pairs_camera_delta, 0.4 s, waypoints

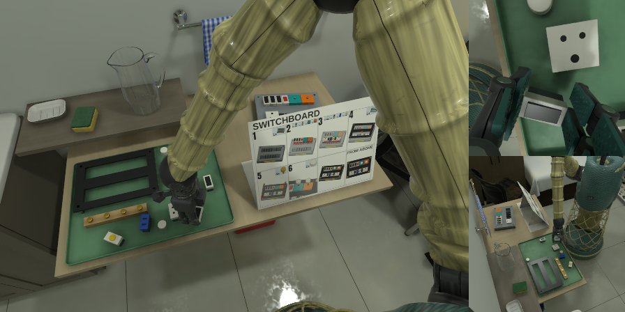R -125 166 777, 0 57 82, 14 -81 57, 46. Base. Camera 800, 0 -57 -82

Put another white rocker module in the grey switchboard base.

position x=+15 y=-66 z=-6 rotation rx=+0.2 ry=+10.8 rz=+15.6 grip=-11 | base forward=+0 left=+0 turn_left=+0.0
